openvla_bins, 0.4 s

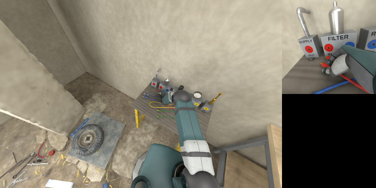R 192 -18 1083, -52 -6 85, 73 -54 41, 6, tips 17 32 125, 16 62 126, 6 43 74. Base. Camera 856, 0 -61 -79

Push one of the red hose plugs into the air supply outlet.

128 128 128 116 133 113 0 130 145 122 131 113 122 128 128 125 128 128 128
